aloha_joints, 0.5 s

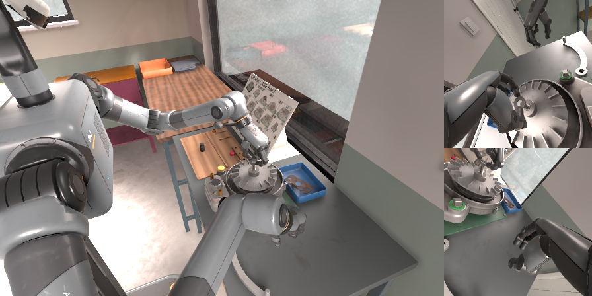R joints 5 65 -23 127 46 -58 23, 508 -252 129, -1 -2 -100, 91 42 -1, 30, tips 17 24 124, 26 70 125, 6 70 125, -13 40 67. L joints 35 29 -34 105 53 -76 -7, 566 25 159, -2 -1 -100, -51 86 1, 12, tips 18 -26 108, 26 -64 109, 6 -44 67, -13 -42 60. Torso joints 761. Base. Camera 262 -575 702, 24 78 -58, 93 -35 -8
[0.604, 0.507, -0.591, 1.839, 0.926, -1.328, -0.123, 0.12, 0.018, -0.026, 0.108, 0.026, -0.064, 0.109, 0.006, -0.044, 0.067, -0.013, -0.042, 0.060, 0.084, 1.143, -0.399, 2.213, 0.803, -1.008, 0.398, 0.31, 0.017, 0.024, 0.124, 0.026, 0.070, 0.125, 0.006, 0.070, 0.125, -0.013, 0.040, 0.067, 0.761, 0.000, 0.000, 0.000]

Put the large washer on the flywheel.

[0.616, 0.484, -0.559, 1.759, 1.027, -1.341, -0.147, 0.09, 0.018, -0.027, 0.107, 0.026, -0.061, 0.108, 0.006, -0.044, 0.067, -0.013, -0.042, 0.060, 0.084, 1.144, -0.399, 2.214, 0.803, -1.008, 0.398, 0.31, 0.017, 0.023, 0.124, 0.025, 0.070, 0.125, 0.006, 0.070, 0.125, -0.013, 0.040, 0.067, 0.761, 0.000, 0.000, 0.000]
